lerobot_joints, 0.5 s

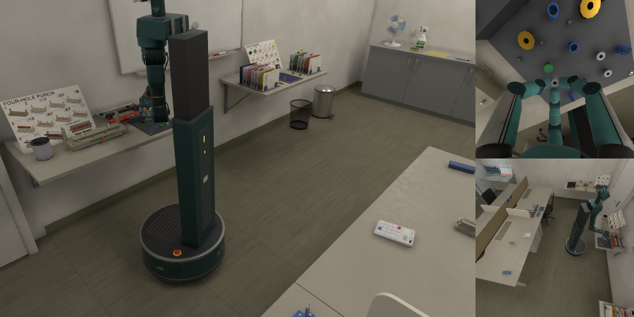R joints 52 6 108 33 -90 128, 349 -249 52, 0 -1 -100, -99 -12 0, 12, tips 0 -16 153, 14 8 153, -9 5 150. Torso joints 675. Base. Camera -908 1329 950, 32 -79 -52, -92 -39 2
{"j1.pos": 52.1, "j2.pos": 6.0, "j3.pos": 108.3, "j4.pos": 33.2, "j5.pos": -90.4, "j6.pos": 128.5, "grip.pos": 8, "thumb_x.pos": 0.0, "thumb_y.pos": -15.9, "thumb_z.pos": 152.8, "index_x.pos": 14.2, "index_y.pos": 8.2, "index_z.pos": 152.7, "middle_x.pos": -8.5, "middle_y.pos": 4.9, "middle_z.pos": 150.1, "t1.pos": 674.7, "forward.pos": 0.0, "left.pos": 0.0, "turn_left.pos": 0.0}

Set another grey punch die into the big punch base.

{"j1.pos": 31.2, "j2.pos": 2.4, "j3.pos": 115.0, "j4.pos": 29.6, "j5.pos": -89.1, "j6.pos": 137.4, "grip.pos": 0, "thumb_x.pos": 0.0, "thumb_y.pos": -10.7, "thumb_z.pos": 150.7, "index_x.pos": 7.5, "index_y.pos": 4.4, "index_z.pos": 149.7, "middle_x.pos": -8.3, "middle_y.pos": 5.1, "middle_z.pos": 150.2, "t1.pos": 674.7, "forward.pos": 0.0, "left.pos": 0.0, "turn_left.pos": 0.0}
